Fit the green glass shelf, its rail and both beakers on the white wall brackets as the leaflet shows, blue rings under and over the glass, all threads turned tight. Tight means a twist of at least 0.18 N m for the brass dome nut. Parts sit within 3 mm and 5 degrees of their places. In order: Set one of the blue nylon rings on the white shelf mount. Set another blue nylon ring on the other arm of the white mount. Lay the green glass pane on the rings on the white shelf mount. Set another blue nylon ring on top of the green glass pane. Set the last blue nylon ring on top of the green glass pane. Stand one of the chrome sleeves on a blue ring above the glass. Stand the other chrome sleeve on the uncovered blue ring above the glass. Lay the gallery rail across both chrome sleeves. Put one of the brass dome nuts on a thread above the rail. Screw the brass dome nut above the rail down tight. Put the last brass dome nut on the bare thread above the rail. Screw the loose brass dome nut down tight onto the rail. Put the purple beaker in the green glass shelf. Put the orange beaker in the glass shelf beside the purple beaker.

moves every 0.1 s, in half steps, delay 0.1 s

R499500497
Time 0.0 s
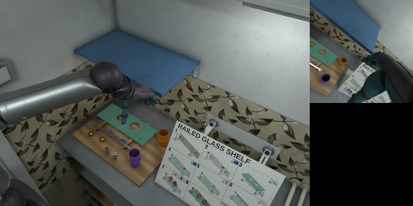C543 R483639392500600500561500579096t515488623i521606624m504606625r487607622l472604602e387601340

B501497500
B502488500
B504475500
B505463500
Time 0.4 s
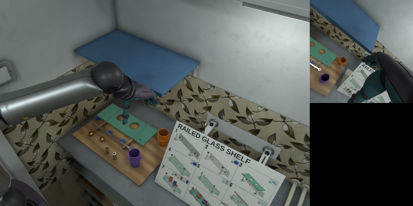C543 R485639391500600500561500579096t515488623i521606624m504606625r487607622l472604602e388601339

B507453500
B509444500
B510438501
B510435501
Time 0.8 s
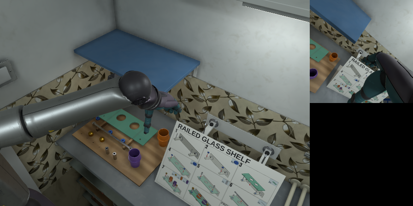C543 R504639381500600500561500579096t515488623i521606624m504606625r487607622l472604602e405601330

B510434500
B510434500
B509438500
B508444500
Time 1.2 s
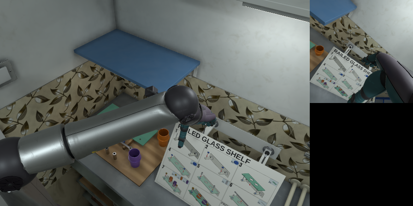C543 R529639367500600500561500579096t515488623i521606624m504606625r487607622l472604602e429601317

B507453500
B506463500
B504474500
B502487500
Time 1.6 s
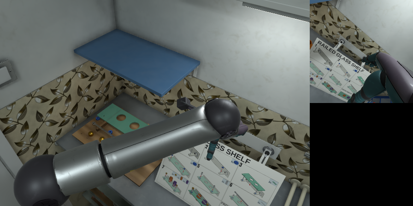C543 R546639358500600500561500579096t515488623i521606624m504606625r487607622l472604602e447601307

hold
hold
hold
hold
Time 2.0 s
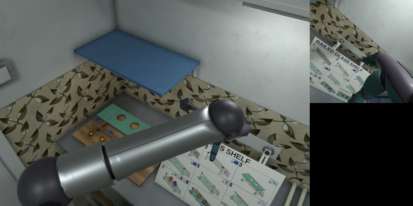C543 R546639358500600500561500579096t515488623i521606624m504606625r487607622l472604602e450601305

hold
R501498498
hold
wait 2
R499498497
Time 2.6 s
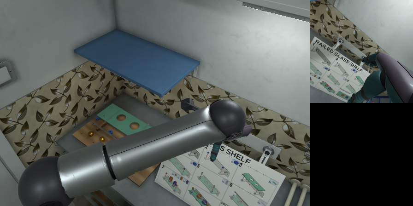C543 R547639357500600500561500579096t515488623i521606624m504606625r487607622l472604602e450601305

R499488497e500488500
R499472497e500472500
R499450497e500456500
R499436497e502446501
R499432497e502442501
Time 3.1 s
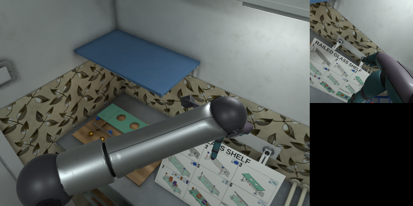C543 R547636357500600500561500579096t515488623i521606624m504606625r487607622l472604602e450598305

R499434497e502442501
R500438500e502442501
R500448500e500442500
R499466497e498452499
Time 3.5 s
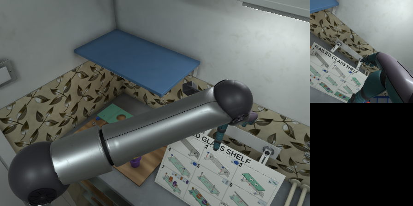C543 R547626357500600500561500579096t515488623i521606624m504606625r487607622l472604602e450589305

R499482497
hold
hold
hold
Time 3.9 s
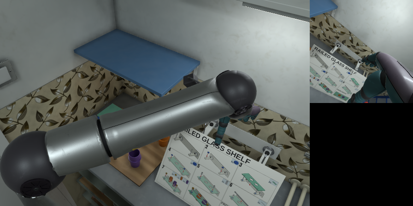C543 R547622357500600500561500579096t515488623i521606624m504606625r487607622l472604602e450583305

hold
Rt511507502i500505498m500502500
Rt543532499i502515493m500510498r499506498l499501499
Rt559563483i504530481m500524494r498514495l496506496
Rt544585463i505529479m500538483r497528485l492513490
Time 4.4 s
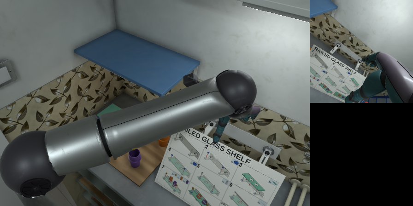C543 R547622357500600500561500579096t531497625i522611622m504610625r487608621l472604602e450583305

Rt500586453i504523479m500534480r496529480l491515487
Rt483555467i502510489m501517488r497520484l492512488
Rt483523487i501503496m501508492r498507494l495507492
Rt494503499i498495505m500499501
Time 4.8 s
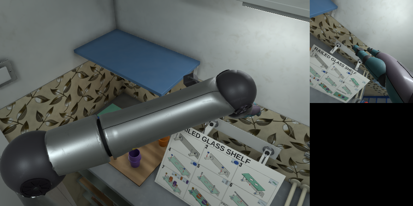C543 R547621357500600500561500579034t567596578i526641600m504650606r483640602l463617593e450583305

Rt495490508i492470522m499473516r500486511l499500499
Rt489476512i491437526m499419515r504435517l503469514
Rt478463509i494427517m502401476r507405487l512431503
Rt468456497i498445503m503428455r506421453l516426472
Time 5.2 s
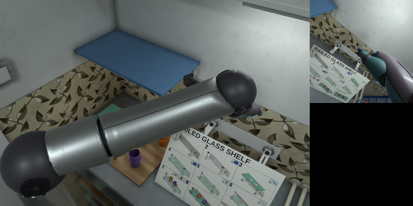C543 R547621357500600500561500579006t556590585i519608623m503616624r484619616l461612596e450583305

Rt474467495r504464450l511455456
Rt484481494i500490498r501494474l507487470
Rt492492498i500496499m500499493r500500492l503500488
R498500499t497499498l501500496
